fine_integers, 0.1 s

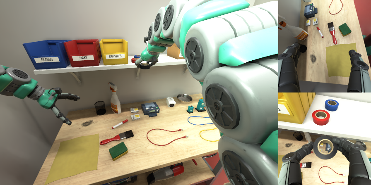R 653 -104 472, 76 13 -64, 27 -95 13, 49, tips 0 -35 145, 12 27 146, -12 37 147. L 524 285 283, 27 -55 -79, -95 -4 -30, 126, tips 0 75 145, 12 -74 147, -12 -74 147. Camera 40 -9 637, 87 -9 -49, -10 -99 0
65341,-10420,47153,-27987,-4745,-13405,4920,0,-3468,14531,1152,2651,14576,-1151,3673,14689,52388,28531,28309,19247,-20328,9185,12610,0,7515,14544,1152,-7410,14652,-1152,-7410,14653

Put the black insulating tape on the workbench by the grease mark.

64348,-6243,43646,-27583,-5654,-13143,3412,0,-2365,14331,1152,2161,14468,-1151,2070,14461,52392,28528,28310,19254,-20329,9195,12610,0,7515,14544,1151,-7410,14652,-1152,-7410,14652
